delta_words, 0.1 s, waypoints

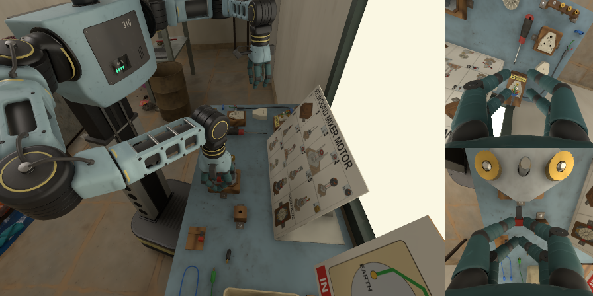R -49 501 364, -1 100 0, 100 1 -9, 8, tips 19 -12 130, 19 12 130, -19 5 130, -19 -6 130. L 105 369 715, 0 100 0, -22 0 97, 24, tips 19 20 131, 19 -20 131, -19 -20 131, -19 21 131. Base. Camera 619, -5 70 71, 100 7 0

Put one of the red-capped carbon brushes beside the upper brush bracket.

R right 5 down 2 away 7 tipaway 0 close 8t500513495i500479490m500480489r500519489 L up 1 near 1 tipaway 0 close 1t500500500i500500500m500500500r500501500 B500500500
